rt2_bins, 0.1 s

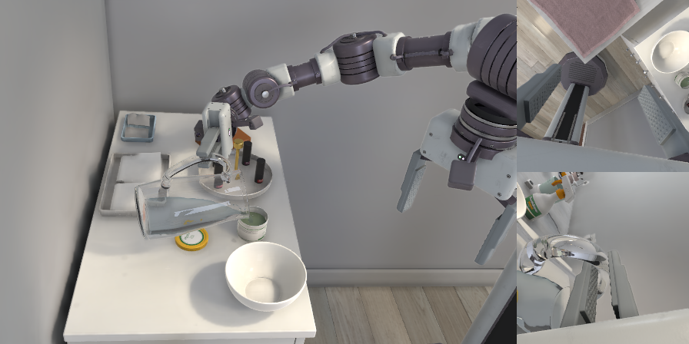R 545 -548 206, 81 59 0, 8 -11 99, 15. L 505 -103 363, 0 0 -100, 0 -100 0, 104. Camera 1019 55 771, -58 -55 -60, -74 66 10

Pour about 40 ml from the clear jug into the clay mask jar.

0 129 127 127 129 130 128 254 128 128 128 128 128 128 0
